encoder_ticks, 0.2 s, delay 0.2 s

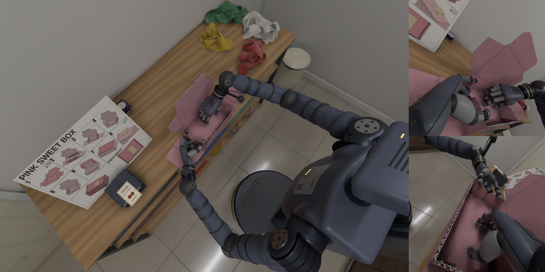R joints 58 17 -42 73 76 -85 -48, 592 -48 877, 2 1 -100, 7 100 1, 51, tips 15 18 123, 21 85 125, 4 83 125, -12 85 122, -27 87 109. L joints 13 22 -7 104 76 -49 42, 559 102 922, 6 -99 -14, -99 -7 8, 44, tips 25 -17 125, 29 -108 123, 6 -43 74, -10 -40 66, -21 -39 60. Torso joints 629. Base. Camera 311 287 1749, 26 -25 -93, -76 -65 -4
2708,2245,1565,2880,2907,1079,1506,51,15,18,123,21,85,125,4,83,125,-12,85,122,-27,87,109,2197,2294,1969,3236,2917,1493,2529,44,25,-17,125,29,-108,123,6,-43,74,-10,-40,66,-21,-39,60,629,0,0,2048

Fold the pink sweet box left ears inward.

2701,2244,1558,2865,2900,1081,1496,58,15,11,124,21,84,126,4,83,125,-12,85,122,-27,87,109,2201,2292,1966,3226,2917,1492,2527,47,22,-15,125,32,-112,121,6,-43,74,-10,-40,67,-21,-39,60,628,0,0,2048
